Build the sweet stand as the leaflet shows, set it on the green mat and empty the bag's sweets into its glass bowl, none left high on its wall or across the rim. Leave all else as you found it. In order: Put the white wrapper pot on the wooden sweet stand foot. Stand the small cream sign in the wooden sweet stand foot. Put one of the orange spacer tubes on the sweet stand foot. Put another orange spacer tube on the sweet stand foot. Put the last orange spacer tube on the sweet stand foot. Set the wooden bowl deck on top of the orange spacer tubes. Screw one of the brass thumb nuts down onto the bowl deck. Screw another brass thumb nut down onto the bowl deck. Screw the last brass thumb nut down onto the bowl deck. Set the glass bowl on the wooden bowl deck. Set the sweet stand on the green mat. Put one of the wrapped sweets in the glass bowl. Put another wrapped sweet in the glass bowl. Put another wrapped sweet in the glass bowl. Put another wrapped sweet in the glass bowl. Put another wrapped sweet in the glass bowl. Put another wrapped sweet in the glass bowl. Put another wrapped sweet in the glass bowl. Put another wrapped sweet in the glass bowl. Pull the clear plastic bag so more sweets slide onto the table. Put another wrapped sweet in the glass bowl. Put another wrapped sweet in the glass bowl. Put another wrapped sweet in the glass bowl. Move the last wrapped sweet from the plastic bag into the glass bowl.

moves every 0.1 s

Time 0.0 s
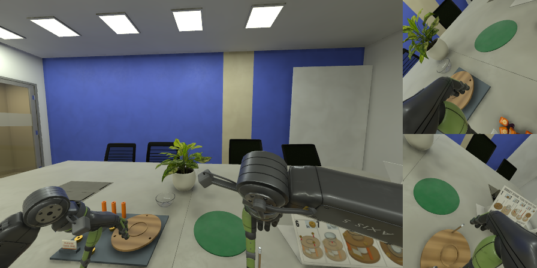C505 R529569327501600500544499590096t515488623i521606624m504606625r487607622l472604602e587534272 L429594346500600501456501410096t515512623i521394624m504394625r487393622l472396602e381595281 E526505

R501499499 L501499499
R501498499 L501497499
R501493500e499494501 L501493500e500494500
R501487500e499487501 L501487500e500488499
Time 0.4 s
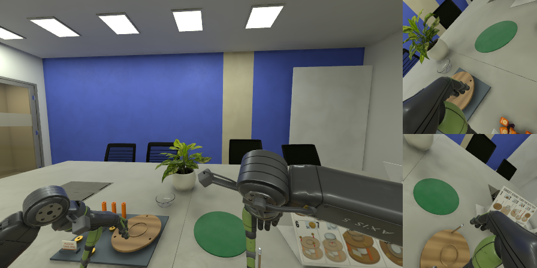C505 R529568327501600500544499590096t515488623i521606624m504606625r487607622l472604602e587535272 L429593346500600501456501410096t515512623i521394624m504394625r487393622l472396602e381596281 E526505

R501481499e499481501 L501481500e500482499
R501477499e499478500 L501477499e500479500
R501473499e498476500 L500472499e500476502
R500473499e498476500 L500472499e500476502
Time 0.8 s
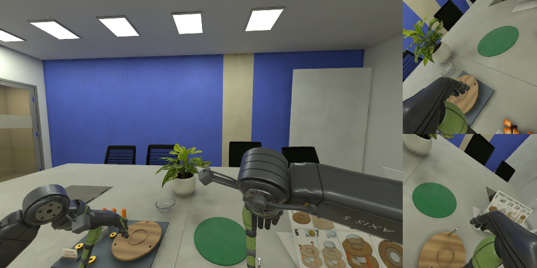C505 R529567327501600500544499590096t515488623i521606624m504606625r487607622l472604602e587535272 L429592346500600501456501410096t515512623i521394624m504394625r487393622l472396602e381596282 E526505

R500476499e498477500 L501476499e500478500
R501479500e499479501 L501479499e500480499
R501479500e499479501 L501478500e500480499
R501478499e499478501 L501477500e500479500
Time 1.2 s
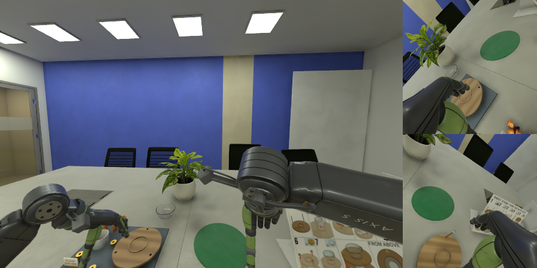C505 R529567327501600500544499590096t515488623i521606624m504606625r487607622l472604602e587534271 L429592346500600501456501410096t515512623i521394624m504394625r487393622l472396602e381595282 E526505

R501477499e499478500 L501476499e500478500
R501479499e499479500 L501478499e500480499
R501479499e499479501 L501479499e500480499
R501478499e499479501 L500479499e500480499
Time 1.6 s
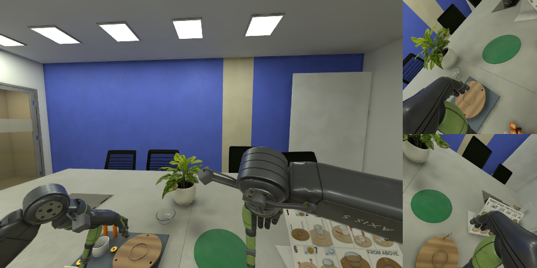C505 R529567327501600500544499590096t515488623i521606624m504606625r487607622l472604602e587534271 L429592346500600501456501410096t515512623i521394624m504394625r487393622l472396602e381595282 E526505

R501477499e499479501 L500477499e500479499
R500478498e499478501 L501477499e500479500
R500478498e499478501 L501477499e500479500
R501479499e499479501 L501479499e500480499
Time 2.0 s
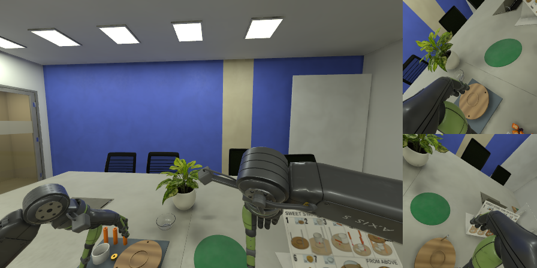C505 R529567327501600500544499590096t515488623i521606624m504606625r487607622l472604602e587534271 L429592346500600500456501410096t515512623i521394624m504394625r487393622l472396602e381595282 E526505

R501483499e500481501 L501483499e500482497
R501489499e500486501 L501489498e500488496
L500494498
hold
